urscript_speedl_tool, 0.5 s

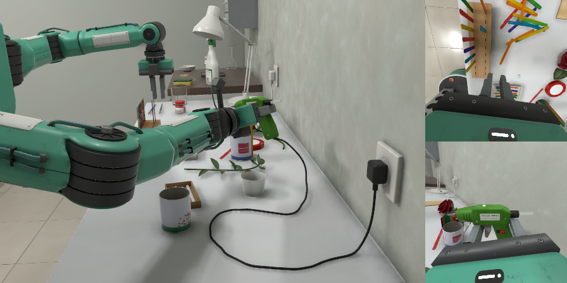R 116 256 1041, 69 3 72, 68 -37 -64, 55. L -196 276 1418, 1 100 4, 100 -1 -9, 17. Base. Camera 438, -1 30 95, 100 4 0

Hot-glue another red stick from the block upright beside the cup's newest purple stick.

speedl(in_tool([0.001, 0.000, -0.001, 0.00, 0.00, 0.00]), a=5) # right
rq_move(127) # right
speedl(in_tool([0.112, -0.159, 0.023, 0.01, 0.01, -0.20]), a=5) # left
rq_move(214) # left
set_base([0.000, 0.000, 0.000])
